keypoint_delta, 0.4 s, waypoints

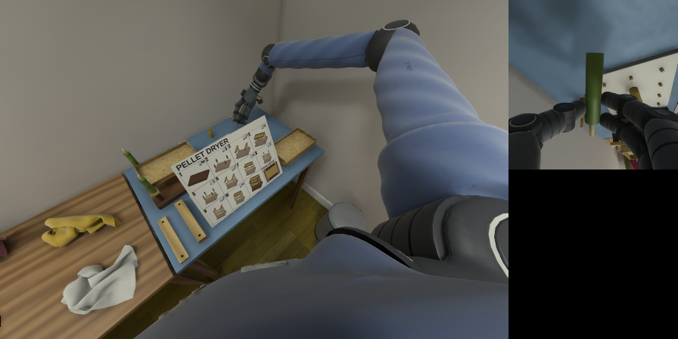R -102 584 800, -57 79 -23, 31 -5 -95, 17, tips 0 -21 176, 15 18 178, -15 19 178. Base. Camera 1479, 0 80 60, 100 0 0

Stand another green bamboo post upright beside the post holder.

R516522512456444467448446495t500508497i500493498m500493498 B500500500
